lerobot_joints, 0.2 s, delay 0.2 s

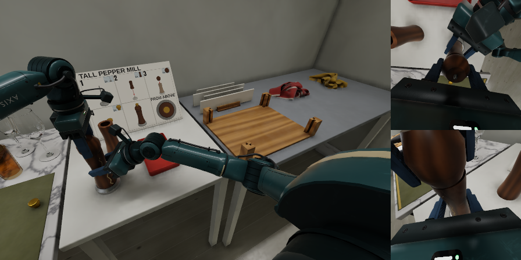R joints 42 26 -50 93 59 -39 -12, 572 6 94, 52 73 -44, 81 -58 0, 45. L joints 93 1 -85 51 -91 96 125, 569 3 181, 0 1 -100, -97 26 0, 57. Torso joints 329. Base. Camera 102 -48 511, 67 -44 -60, -55 -83 0
{"right_j1.pos": 41.6, "right_j2.pos": 26.1, "right_j3.pos": -50.4, "right_j4.pos": 92.7, "right_j5.pos": 58.5, "right_j6.pos": -38.6, "right_j7.pos": -12.4, "right_grip.pos": 41, "left_j1.pos": 92.8, "left_j2.pos": 1.5, "left_j3.pos": -85.3, "left_j4.pos": 51.1, "left_j5.pos": -91.1, "left_j6.pos": 95.7, "left_j7.pos": 124.5, "left_grip.pos": 52, "t1.pos": 328.6, "forward.pos": 0.0, "left.pos": 0.0, "turn_left.pos": 0.0}

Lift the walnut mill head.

{"right_j1.pos": 41.6, "right_j2.pos": 26.1, "right_j3.pos": -50.3, "right_j4.pos": 92.6, "right_j5.pos": 58.7, "right_j6.pos": -38.5, "right_j7.pos": -12.5, "right_grip.pos": 32, "left_j1.pos": 96.5, "left_j2.pos": 0.4, "left_j3.pos": -83.8, "left_j4.pos": 48.6, "left_j5.pos": -89.4, "left_j6.pos": 99.3, "left_j7.pos": 123.4, "left_grip.pos": 43, "t1.pos": 328.6, "forward.pos": -0.1, "left.pos": 0.2, "turn_left.pos": 0.0}
